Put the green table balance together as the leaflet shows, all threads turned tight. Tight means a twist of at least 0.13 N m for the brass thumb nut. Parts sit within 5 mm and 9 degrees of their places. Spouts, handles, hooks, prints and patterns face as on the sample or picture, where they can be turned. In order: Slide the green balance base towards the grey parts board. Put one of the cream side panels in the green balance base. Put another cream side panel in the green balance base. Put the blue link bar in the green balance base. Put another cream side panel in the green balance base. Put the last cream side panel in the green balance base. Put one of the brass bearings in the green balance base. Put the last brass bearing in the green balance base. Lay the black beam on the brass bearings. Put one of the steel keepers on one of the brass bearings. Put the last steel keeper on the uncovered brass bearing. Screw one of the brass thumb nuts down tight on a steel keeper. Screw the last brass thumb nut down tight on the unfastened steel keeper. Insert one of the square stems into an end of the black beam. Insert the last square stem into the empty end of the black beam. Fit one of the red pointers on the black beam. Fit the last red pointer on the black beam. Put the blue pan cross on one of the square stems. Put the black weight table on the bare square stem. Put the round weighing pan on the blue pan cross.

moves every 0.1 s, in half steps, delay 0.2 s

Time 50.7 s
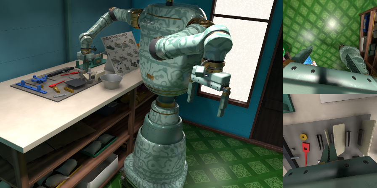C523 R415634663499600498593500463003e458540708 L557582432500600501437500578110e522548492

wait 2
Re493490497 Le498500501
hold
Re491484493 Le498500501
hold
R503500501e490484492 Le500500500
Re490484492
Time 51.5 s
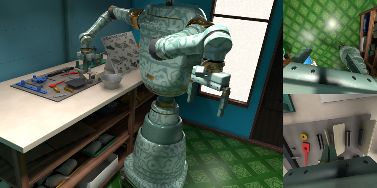C523 R414634663499600498593500463003e456538707 L557582432500600500437500578110e522548492

hold
Re493490492
Re489486490
hold
Re494488494
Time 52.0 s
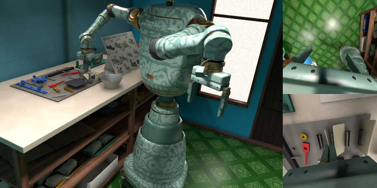C523 R414634663499600498593500463003e454534706 L557582432500600501437500578110e522548492

hold
hold
hold
R500492500
R500482500
R500464500
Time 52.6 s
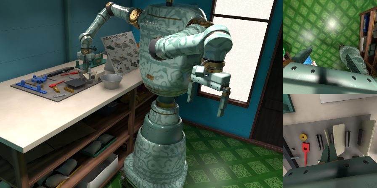C523 R414634663499600498593500463003e453532704 L557582432500600501437500578110e522548492

R501450502
R502436499
R500428500
R500426500
R501426502
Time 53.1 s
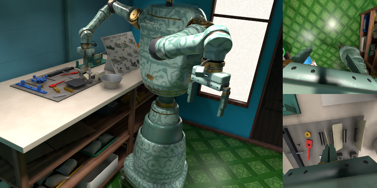C523 R414624663499600498593500463003e456526706 L557582432500600501437500578110e522548492

R501426506
R503426517500502500500
R507430540
R512436563499502498500
R517448588499504498500
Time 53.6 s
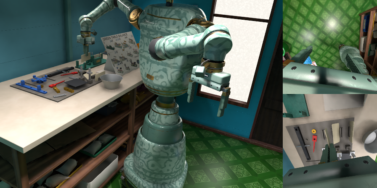C523 R415604665499600498593500463003e464515708 L557582432500600501437500578110e522548492

R521460606502504499500e570464512
R526476617502504499500
R527488624502504499500
R527500624502504499500
R527506624502504499500
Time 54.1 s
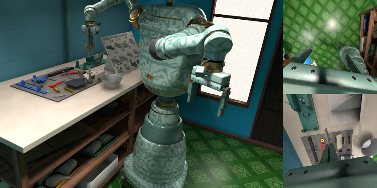C523 R419592688499600498592500460003e480505710 L557582432500600501437500578110e522548492

R526512622502506499500
R527518624e520520514
R525524620504504500500e511528514
R525526620503504498500e502534515
R525526620503504498500
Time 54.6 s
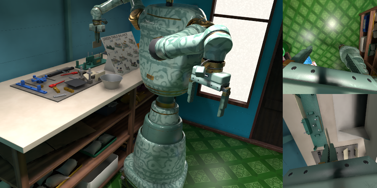C523 R426595720499600498590500456003e489506713 L557582432500600501437500578110e522548492

R525528616502504499500
R521534602
R517538583503502501500
R510546557
R505552532
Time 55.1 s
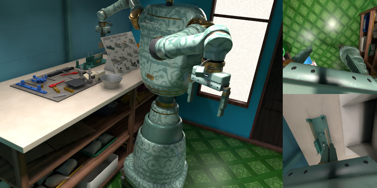C523 R432603750500600498588499453003e487516717 L557582432500600501437500578110e522548492

R501554513502500499500
R499548503
R497534499
R499522498
hold
